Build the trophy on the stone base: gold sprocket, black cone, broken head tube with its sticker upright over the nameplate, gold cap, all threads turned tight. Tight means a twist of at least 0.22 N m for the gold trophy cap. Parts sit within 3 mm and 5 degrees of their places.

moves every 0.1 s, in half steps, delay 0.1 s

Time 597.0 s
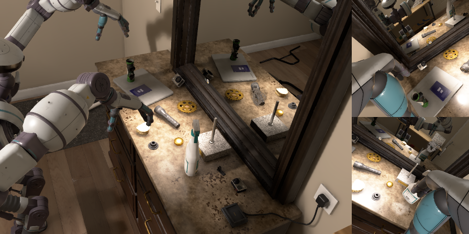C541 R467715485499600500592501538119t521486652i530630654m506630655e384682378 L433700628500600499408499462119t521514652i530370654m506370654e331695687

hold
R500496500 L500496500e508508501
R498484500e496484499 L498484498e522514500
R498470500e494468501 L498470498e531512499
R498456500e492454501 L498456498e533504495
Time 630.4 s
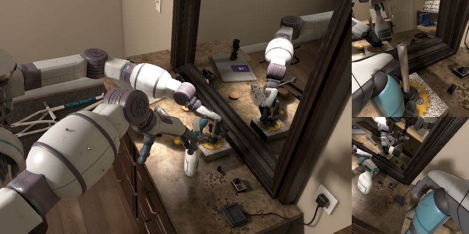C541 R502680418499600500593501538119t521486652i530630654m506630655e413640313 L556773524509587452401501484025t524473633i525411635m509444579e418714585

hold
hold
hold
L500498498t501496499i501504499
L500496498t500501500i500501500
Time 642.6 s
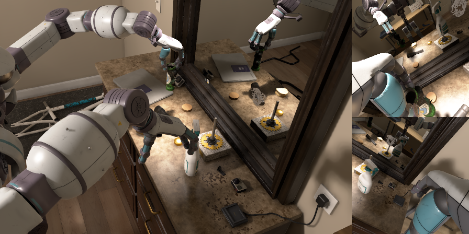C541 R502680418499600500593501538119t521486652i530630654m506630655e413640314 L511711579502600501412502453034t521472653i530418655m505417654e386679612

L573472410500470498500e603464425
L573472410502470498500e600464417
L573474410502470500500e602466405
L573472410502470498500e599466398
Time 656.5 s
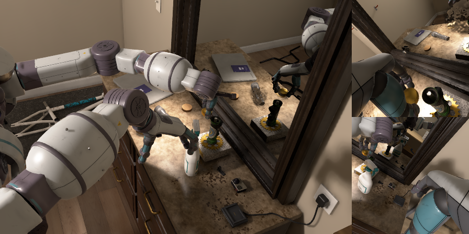C541 R502680418499600500593501538119t521486652i530630654m506630655e413640314 L547730526500600502489502401037t521472653i530416654m505415655e441682548

L502500500
L502500500
hold
hold
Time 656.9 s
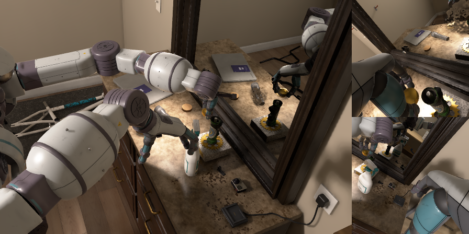C541 R502680418499600500593501538119t521486652i530630654m506630655e413640313 L547730526500600502489502401037t521472653i530416654m505415655e441682548

L509500497
L521500497
L537502494
L546502491
L540506490
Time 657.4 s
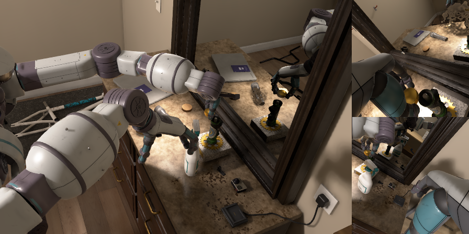C541 R502680418499600500593501538119t521486652i530630654m506630655e413640314 L552731525500600501489501401037t521472653i530416654m505415655e444683538

L527508494502500498500
L514512500
L504514503
L500514502
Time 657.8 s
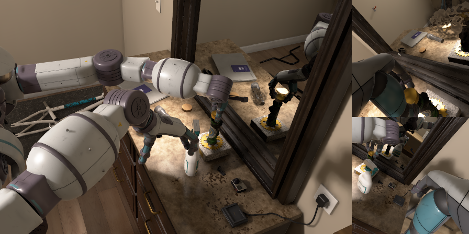C541 R502680418499600500593501538119t521486652i530630654m506630655e413640314 L557733524500600502490502401037t521472653i530416654m505415655e445684533

L500514500
L500512498
L500508498
L500504498
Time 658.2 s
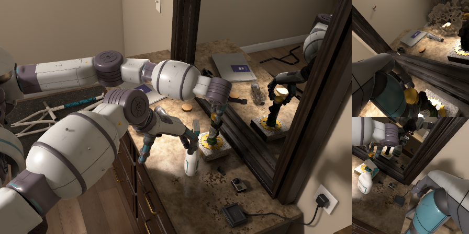C541 R502680418499600500593501538119t521486652i530630654m506630655e413640314 L557736524500600502490502401037t521472653i530416654m505415655e445686533

hold
Li499511497m501507498
hold
L500500498500506500500e496492512
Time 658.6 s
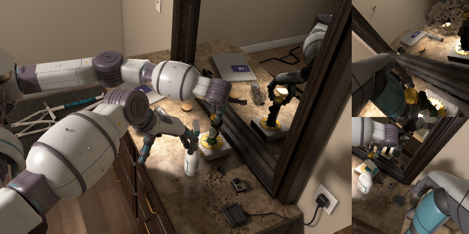C541 R502680418499600500593501538119t521486652i530630654m506630655e413640314 L557736524500600502490502401037t521472653i529416654m505414655e445686533

L500502498500534500500e484490560
L499504496500566500500
L496504497500584502500
L496502497498588502500e455498616
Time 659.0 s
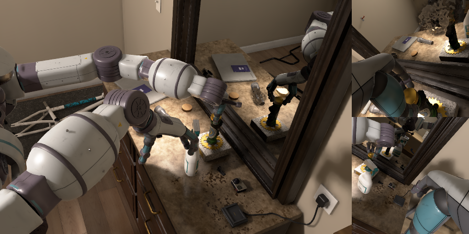C541 R502680418499600501593501538119t521486652i530630654m506630655e413640313 L557736524501600503460503409037t520472653i529415654m506414655e440685550

L497504495498588502500
L495504495498588502500
L495504495498588502500e456518584
L494504497498582502500
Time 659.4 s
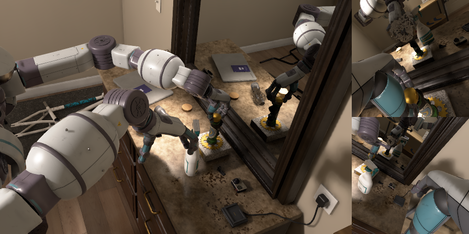C541 R502680418499600501593500538119t521486652i530630654m506630655e413640313 L557736523502600503413503450037t521471653i529415654m506414655e431686569

L496504497496552501500
L498504498496520501500
hold
hold
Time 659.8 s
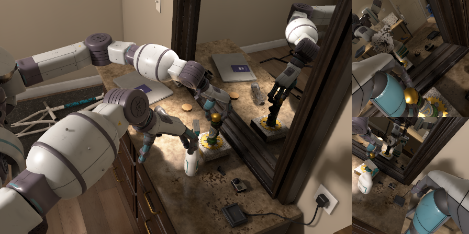C541 R502680418499600500593501538119t521486652i530630654m506630655e413640314 L557736523503600501402503479037t520472653i529415654m505414655e429688574

L498502498t502489498i500508498m501506498
L498500498t501496499i500503499m500502499
Lt500501500i500499500m500499500
hold
Lt500501500
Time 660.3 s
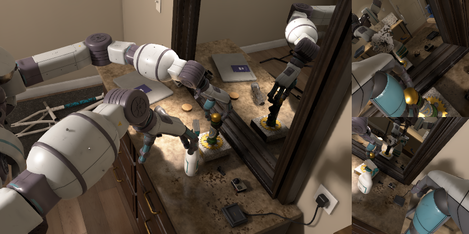C541 R502680418499600500593501538119t521486652i530630654m506630655e413640314 L556736523503600501402503479040t520473653i529413654m505412655e428688574

Lt500501500i500499500m500499500
Lt500503500i500497500m500498500
Lt500506500i500492500m500493499
Lt501509500i500490500m501489499
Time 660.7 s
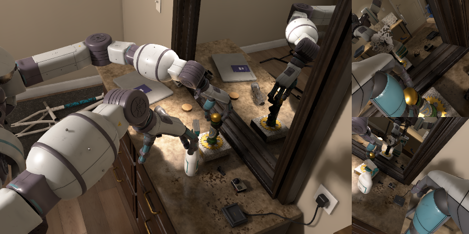C541 R502680418499600500593501538119t521486652i530630654m506630655e413640314 L556736523502600500402502479047t520476653i529409655m505408655e429688574

Lt501509500i500491500m501490499
Lt501505500m500495500
hold
hold
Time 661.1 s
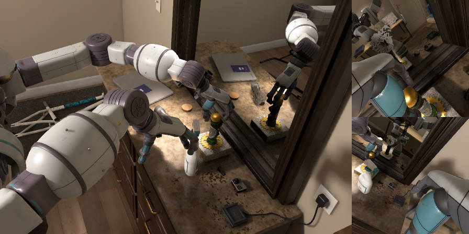C541 R502680418499600500593501538119t521486652i530630654m506630655e413640314 L556736523502600500402502479063t521484653i529401655m506400654e429688574

Lm500501500
hold
hold
L498500502
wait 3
L522498530
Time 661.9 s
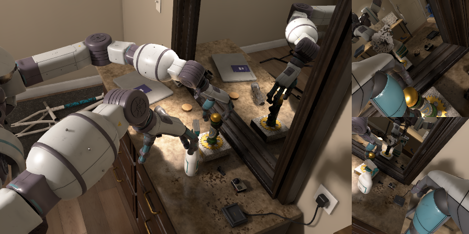C541 R502680418499600500593501538119t521486652i530630654m506630655e413640314 L556736523502600500402502479063t521484653i529401655m506400654e428688574

L541496557e506498489
L549496561e511498482
L548496540e517498472
L550500514t501494501
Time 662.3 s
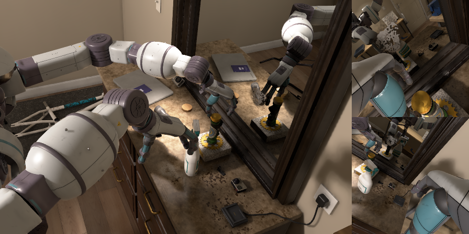C541 R502679418499600500593500538119t521486652i530630654m506630655e413640314 L562735532502600500402502479068t520489653i529401654m506400654e430688572

L552498492t502494501
L545500471
L533500457
L514500448502500498500t504500500
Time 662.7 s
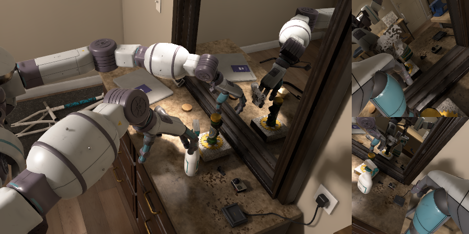C541 R503680418499600500593501538119t521486652i530630654m506630655e413640314 L573735531501600500402501479061t519481653i529401654m506400654e437689559

L496500447
L475502453t504504500e492492513
L459502467
L449502488t501506500
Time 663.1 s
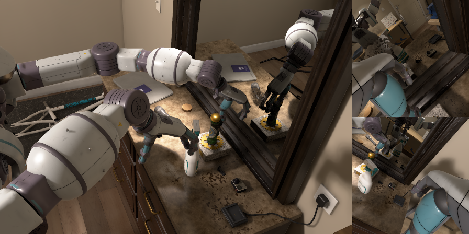C541 R503680418499600500593501538119t521486652i530630654m506630655e413640313 L571735521502600501402502479059t524479653i529401654m506400654e437688559

L448502506t498507500
L455502527t496507500
L465502541t495505500
L486502552t494502500
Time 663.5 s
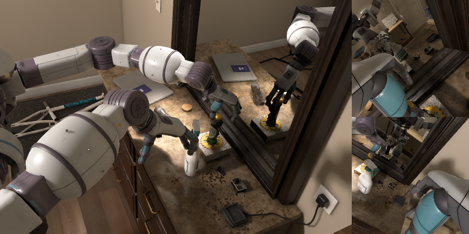C541 R502680418499600501593501538119t521486652i530630654m506630655e413640313 L562735522503600501402503479067t526487653i529401654m506400654e431688570

L503502555t493498500e487498520
L525500549t494496500
L541498535t497494500
L549502512t500495500
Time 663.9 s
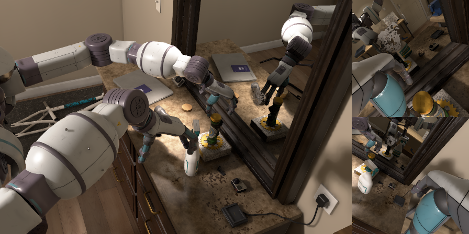C541 R502679419499600500593501538119t521486652i530630654m506630655e413640314 L563735533502600500402502479067t519488653i529401655m506400654e431688570

L550500494t502497500
L543498472t503498500
L533498461t504499500
L514498450t505500500
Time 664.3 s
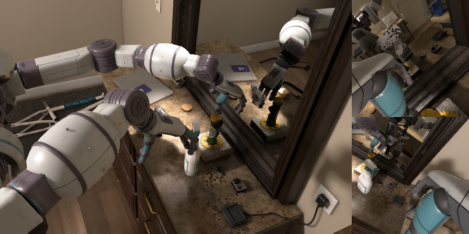C541 R503680418499600500593501538119t521486652i530630654m506630655e413639314 L573735531501600500402501479062t518483653i529401654m506400654e437689559

L497500445t505502500e506492485
L475500451500500498500t505504500e494490513
L459502465t503506501
L447502488t501507501
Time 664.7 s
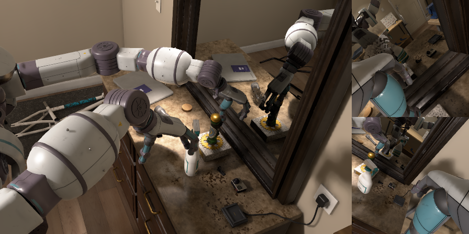C541 R503680418499600500593501538119t521486652i530630654m506630655e413640313 L572735521502600500402502480059t524479653i529401654m506400654e437688559

L446504506t499507500
L455502527t497506500
L465502541t495505500
L484502552t494502500e478498537
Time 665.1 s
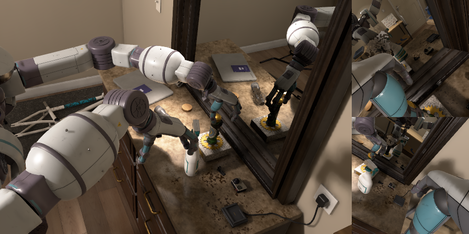C541 R502680418499600501593501538119t521486652i530630654m506630655e413640313 L562735522503600501402503479067t526488653i529401654m506400654e431688570

L503500555t494498500e491496519
L525498549t495495500
L539500535t496493500
L548498514t499494499
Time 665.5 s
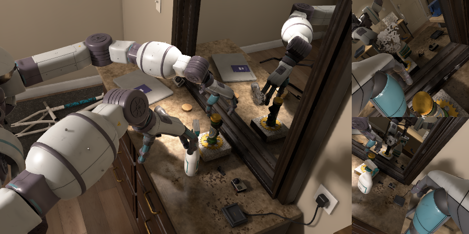C541 R502680418499600500593501538119t521486652i530630654m506630655e413640314 L563735533502600500402502479068t519489653i529401654m506400654e431688570

L550500494t501495499
L543500474t502496500
L533498461
L514500450t504500500e518492462
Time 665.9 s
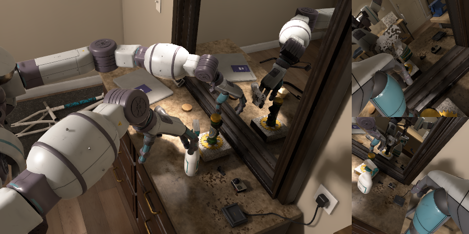C541 R503680418499600500593501538119t521486652i530630654m506630655e413640314 L573735531501600500402501480061t518482653i529401654m506400654e437689559

L496500449t504502500
L475500455t503504500
L461502467t503506501
L450504486t501508501
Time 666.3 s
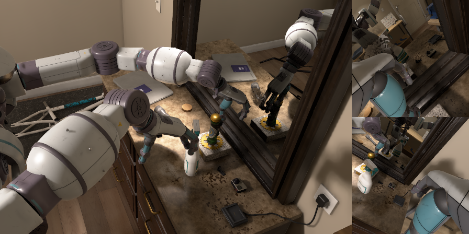C541 R503680418499600500593501538119t521486652i530630654m506630655e413640313 L571735521502600500402502480057t523478652i529401654m506400654e437688559

L446502506t499508501
L453502529t497507500
L461502538t495506500e472496550
L466502525t494503500e478494539
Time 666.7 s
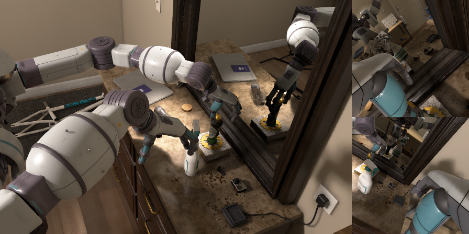C541 R502680418499600501593500538119t521486652i530630654m506630655e413640313 L562735522503600501402503479067t526487653i529401654m506400654e431688570

L469500501t494499500e484494526
L479500491t498497500
Lt501496500
hold
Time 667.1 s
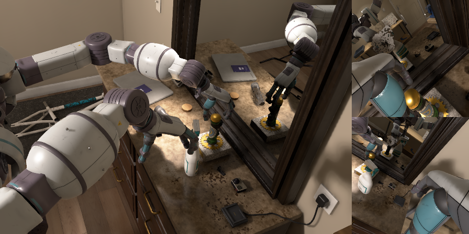C541 R502680418499600500593501538119t521486652i530630654m506630655e413640314 L557735524503600500402503479067t520487653i529401654m506400654e428687574

hold
L517502531
L536502556t500499500
L545502560
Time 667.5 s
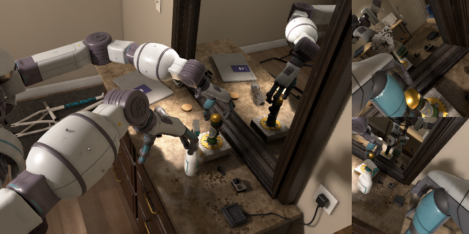C541 R502680418499600500593501538119t521486652i530630654m506630655e413640314 L559735527502600501402502479065t521485653i529401654m506400654e429688573

L547502538
L550500514t501495500
L552500492e531494444
L545498471t502497499
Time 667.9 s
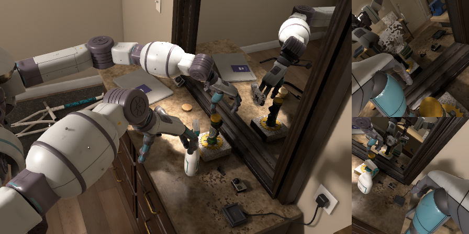C541 R502680418499600500593501538119t521486652i530630654m506630655e413640314 L568736534502600500402501480064t520485653i529401654m506400654e434689565

L533498457
L514498448t502500500
L496500447
L475502453t501503501
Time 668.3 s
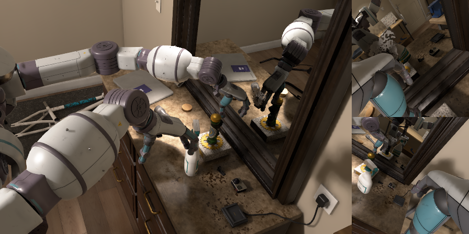C541 R503680418499600500593501538119t521486652i530630654m506630655e413640314 L574735526502600500402502480059t521480653i529401654m506400654e438688556

L459504465t501505500
L449502488t500506500e476490549
L446500506t498508500
L451500527
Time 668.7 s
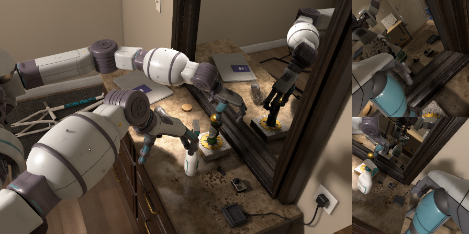C541 R503680418499600501593501538119t521486652i530630654m506630655e413640313 L567736520503600501402503479061t526482653i529401655m506400654e434687565

L463502543t495505500
L485500556t494502500
L505500558t494499500
L525502549500500502500t495496500
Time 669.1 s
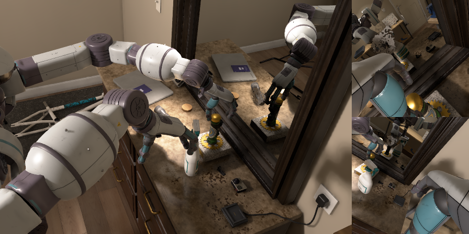C541 R502680418499600501593500538119t521486652i530630654m506630655e413640313 L560735528503600501402503479070t522490653i529401654m506400654e429688573

L541502535t497495500
L551500512t501496500
L552498494t503497500e533494443
L543498472
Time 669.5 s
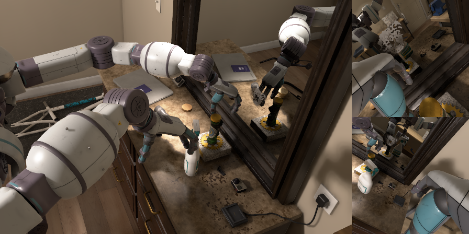C541 R502680418499600500593501538119t521486652i530630654m506630655e413640314 L569736534501600500402501479065t519485653i529401654m506400654e434689564

L533496459
L514498448t503501500
L497500445t504502500
L475502451t504504500
